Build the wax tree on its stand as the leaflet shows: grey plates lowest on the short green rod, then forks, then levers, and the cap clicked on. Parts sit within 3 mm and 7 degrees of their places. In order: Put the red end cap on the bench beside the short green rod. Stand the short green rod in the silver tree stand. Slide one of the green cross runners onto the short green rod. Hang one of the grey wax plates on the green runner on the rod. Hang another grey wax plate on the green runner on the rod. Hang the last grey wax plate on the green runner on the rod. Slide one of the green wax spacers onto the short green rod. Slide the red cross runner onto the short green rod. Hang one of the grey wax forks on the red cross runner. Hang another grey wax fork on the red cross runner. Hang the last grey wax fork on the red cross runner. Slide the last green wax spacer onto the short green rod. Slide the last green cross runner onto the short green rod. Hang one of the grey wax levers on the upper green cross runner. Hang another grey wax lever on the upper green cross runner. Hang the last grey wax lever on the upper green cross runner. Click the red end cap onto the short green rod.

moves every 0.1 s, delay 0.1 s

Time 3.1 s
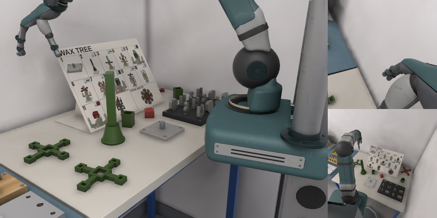C520 R410537463500600501401500515096t515488623i521606624m504606625e524463447

R506500427500487500500
R509500427499487500500
R512499428499487500500
R516499430500486499500
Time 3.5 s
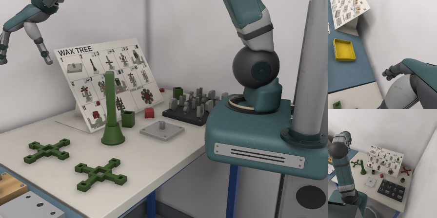C520 R414537434499600501400500496096t515488623i521606624m504606625e528461440

R520500432500486499500
R522500433499487500500
R525500434499487500500
R528499437499487500500
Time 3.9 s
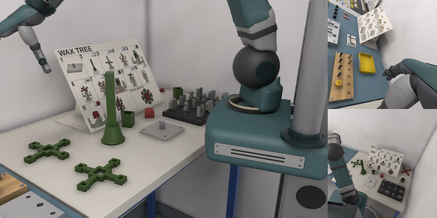C520 R421537411499600501402500479096t515488623i521606624m504606625e532459437

R529500443500488500500
R528500450500489500500
R521500463500492499500
R514500476499495499500
